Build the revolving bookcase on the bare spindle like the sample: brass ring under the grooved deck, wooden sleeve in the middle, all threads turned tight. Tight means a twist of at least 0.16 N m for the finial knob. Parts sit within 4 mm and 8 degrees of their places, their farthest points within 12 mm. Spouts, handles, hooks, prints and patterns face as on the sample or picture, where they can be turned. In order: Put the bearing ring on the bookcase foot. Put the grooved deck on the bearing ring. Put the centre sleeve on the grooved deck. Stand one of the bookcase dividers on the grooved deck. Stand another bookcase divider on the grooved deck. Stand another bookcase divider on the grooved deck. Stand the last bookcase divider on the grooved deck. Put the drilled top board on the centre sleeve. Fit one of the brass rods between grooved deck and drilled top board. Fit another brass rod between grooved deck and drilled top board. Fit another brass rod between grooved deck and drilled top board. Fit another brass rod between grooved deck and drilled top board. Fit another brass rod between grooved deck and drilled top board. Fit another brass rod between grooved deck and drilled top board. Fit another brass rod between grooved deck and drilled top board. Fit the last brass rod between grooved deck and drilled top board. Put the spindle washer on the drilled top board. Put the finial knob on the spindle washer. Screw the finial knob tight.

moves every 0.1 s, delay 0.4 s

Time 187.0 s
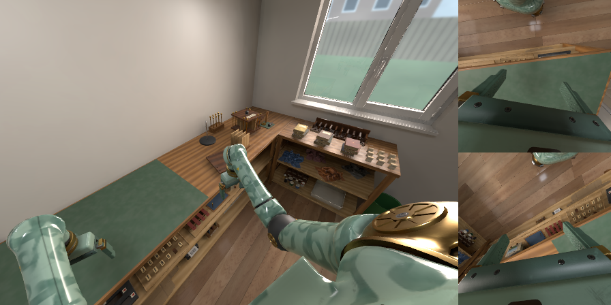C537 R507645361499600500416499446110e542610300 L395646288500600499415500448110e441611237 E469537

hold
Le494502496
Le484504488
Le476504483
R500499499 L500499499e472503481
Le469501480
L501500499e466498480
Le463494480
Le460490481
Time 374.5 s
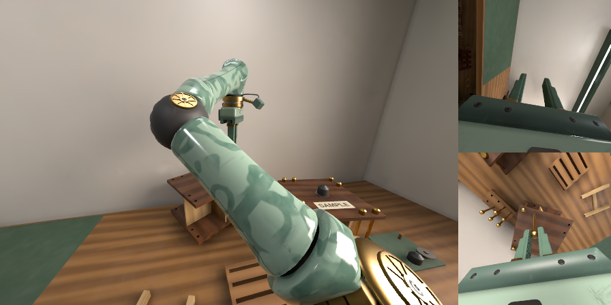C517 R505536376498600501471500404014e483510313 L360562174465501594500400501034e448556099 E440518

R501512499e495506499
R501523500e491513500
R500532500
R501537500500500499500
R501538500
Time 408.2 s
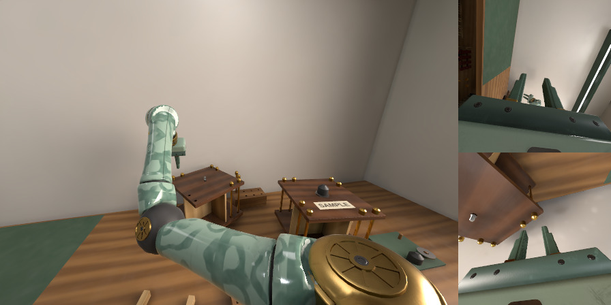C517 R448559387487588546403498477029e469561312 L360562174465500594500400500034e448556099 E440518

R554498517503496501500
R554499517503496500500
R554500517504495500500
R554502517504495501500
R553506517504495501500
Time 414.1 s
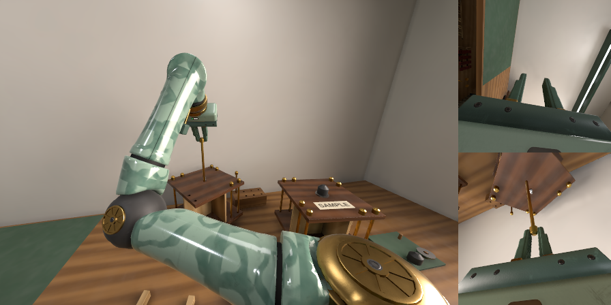C517 R478530372499578563400500499014e464548301 L360562174465501594500400501034e448556099 E440518

hold
hold
hold
hold
R499500496
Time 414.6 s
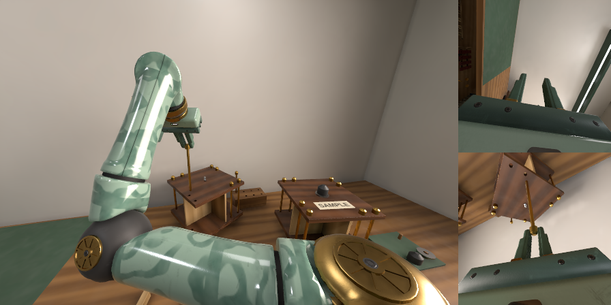C517 R470532364502579561400499504014e462551293 L360562174465501594500400501034e448556099 E440518

R498502492
R498505492500500499500
R500507495
R500508498
R500508499
hold
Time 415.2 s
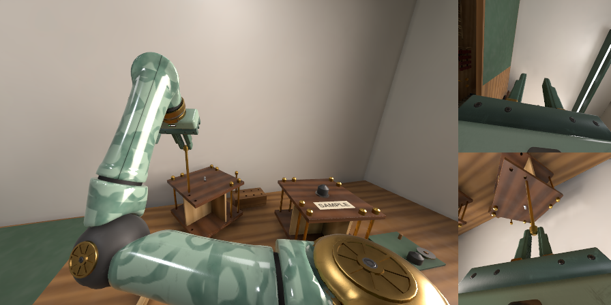C517 R469533362501579561400499504014e461552292 L360562174465501594500400501034e448556099 E440518

R501501499
hold
hold
R501505500
R501513500
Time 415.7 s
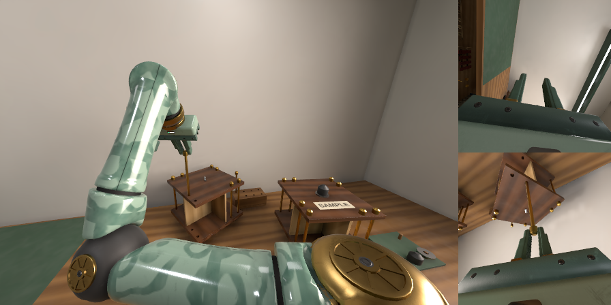C517 R469537361502579561400500504014e461555291 L360562174465501594500400501034e448556099 E440518

R501523500
R501532500e502528495
R501537500499500500500e505533495
R500538499e508536496
R501538499e510537498
R501537500e511537498
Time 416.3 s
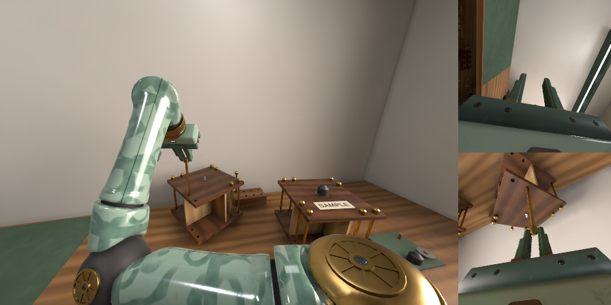C517 R469544361502579561400500504014e462561290 L360562174465501594500400501034e448556099 E440518

R500531500e511530498
R501523500
R501516499
R501511499
R500508500
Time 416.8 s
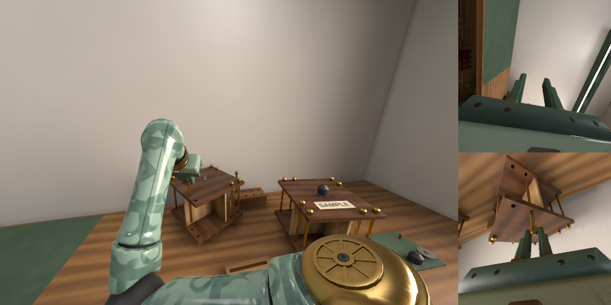C517 R469562361502579561400500504014e466579288 L360561173465501594500400501034e448556099 E440518

R501506500
hold
hold
hold
R500500500500500500515
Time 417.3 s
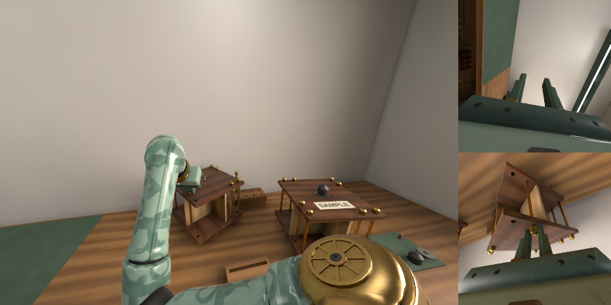C517 R469572361502580560400500504014e470588288 L360562174465501594500400501034e448556099 E440518

hold
hold
hold
R501496499
R501491497
R500482495
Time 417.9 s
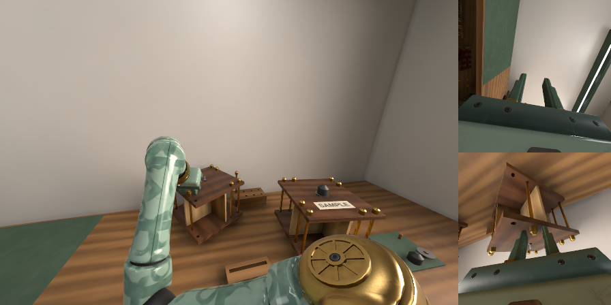C517 R469572361502580560400500504029e470589288 L360562174465501594500400501034e448556099 E440518

R500472493
R503468497500498500500
R508471505500495500500
R516478518500492500500
R524485531501489500500
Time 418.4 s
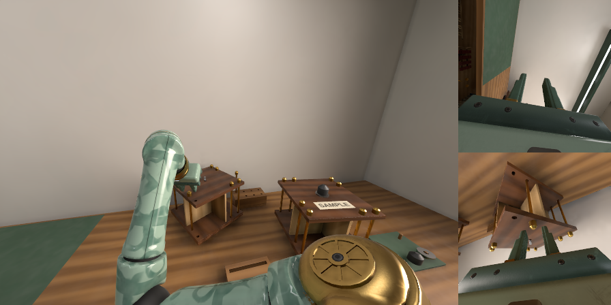C517 R469567360502580560400500504029e468586287 L360562174465501594500400501034e448556099 E440518

R529490539501487500500
R531494542501486500500
R531496543501486500500
R531497543501486500500
R531498543501485500500
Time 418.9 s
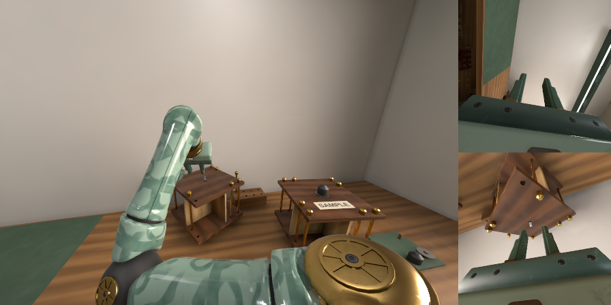C517 R476555368494580560400500491029e464571293 L360562174465500594500400500034e448556099 E440518

R531500543501485500500
R531501543501486500500
R532503543501486500500
R531506542501486500500e533483538
R530510540501486500500
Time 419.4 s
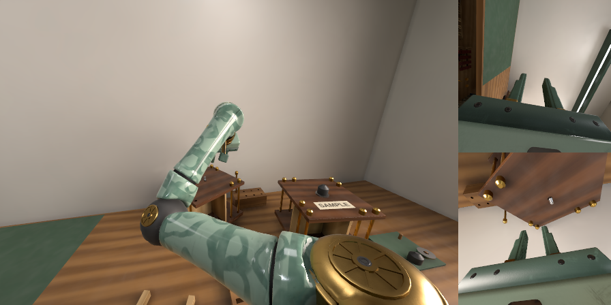C517 R492554391478579557407499464029e470559314 L360562173465500594500400500034e448556099 E440518

R525516534501487500500
R519524525501489500500
R512529515501491500500
R506530507501494500500
R502526502500497499500
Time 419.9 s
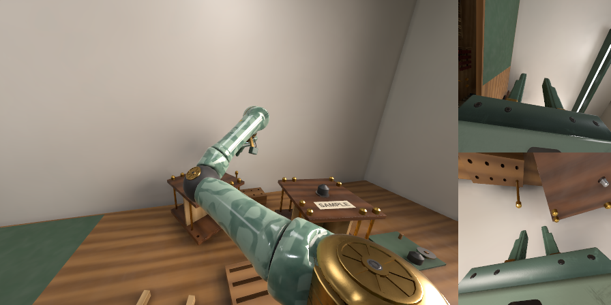C517 R507557413464579549419499442029e486550334 L360561173465501594500400500034e448556099 E440518

R501518500500499499500
R500510499
hold
hold
hold
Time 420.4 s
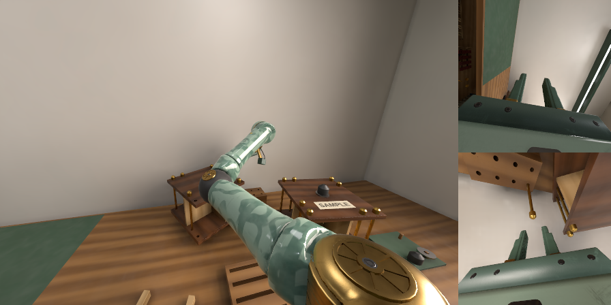C517 R511571418458579545427500432029e494555340 L360561173465501594500400501034e448556099 E440518

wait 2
R500504501500499501500
R499509502
R498514503
R497515503
R497513502
R498510502
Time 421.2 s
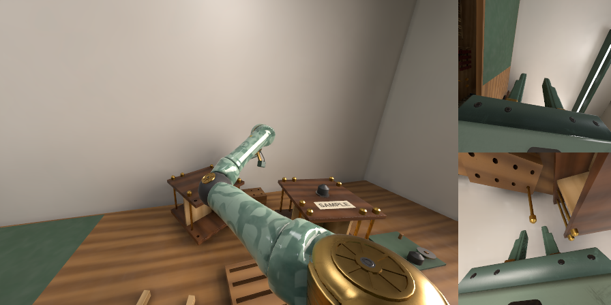C517 R510574418458579545427500432029e494557340 L360561173465501594500400501034e448556099 E440518

hold
R501502500
hold
R500499500500500500470
R500499500
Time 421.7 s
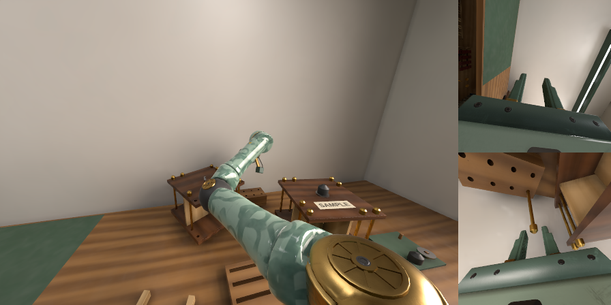C517 R509581420457578545427499431029e494562340 L360561173465501594500400501034e448556099 E440518

hold
hold
hold
hold
R500493500
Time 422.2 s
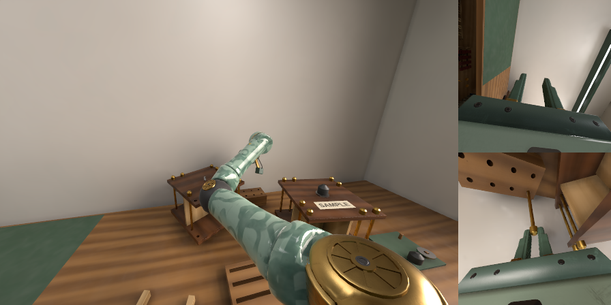C517 R509581420457579545427499431015e494562340 L360561173465501594500400501034e448556099 E440518

R500485500
R501474499
R501468499
R500468498500498501500
R498471495500496500500
R497466490501492499500
R495458484502488499500
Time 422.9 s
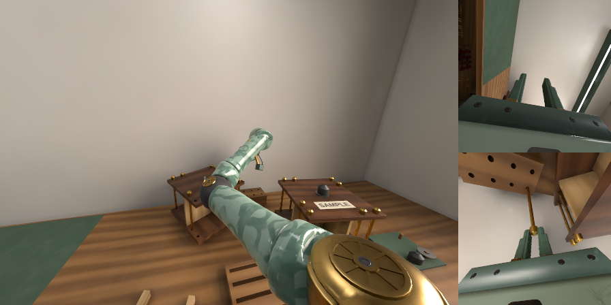C517 R509576420457579545427499431014e494559340 L360561173465501594500400501034e448556099 E440518

R494452479502485499500e498441489
R493449476501483499500e501434483
R490449473501482498500e505437480 Le500500499
R488452470501482498500
R483461465500481499500
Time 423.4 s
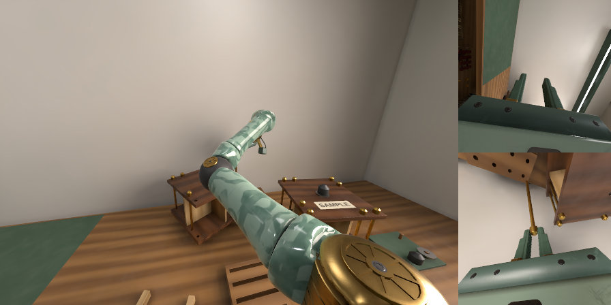C517 R508557416453579541435501424014e495543340 L360561173465501594500400501034e448556098 E440518

R479471460499480499500
R473484455498480500500
R469494452498481500500
R467501450497481501500
R467504449497482501500
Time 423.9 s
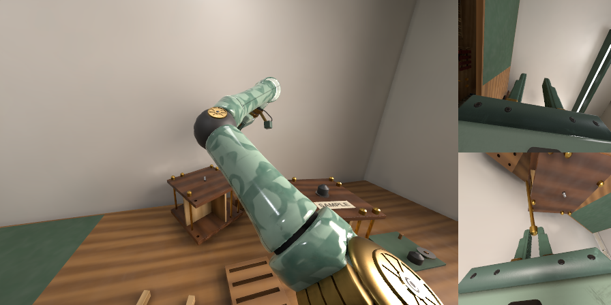C517 R502533401445579526463505407014e496513329 L360561174465501594500400500034e448556099 E440518

R468505450497482501500
R469506452497482501500
R473508459498485501500
R479508467498489501500
R486506478498492500500
